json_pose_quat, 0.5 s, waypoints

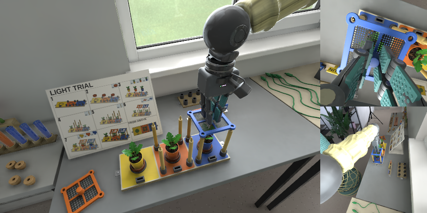R 667 -97 186, -1 0 -100, 42 91 -1, 13. Base. Camera 491 210 517, 61 -44 -66, -64 -77 -8
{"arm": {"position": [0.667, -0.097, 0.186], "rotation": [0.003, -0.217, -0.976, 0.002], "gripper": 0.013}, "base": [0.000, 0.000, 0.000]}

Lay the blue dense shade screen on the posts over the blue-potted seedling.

{"arm": {"position": [0.667, -0.097, 0.176], "gripper": 0.011}}
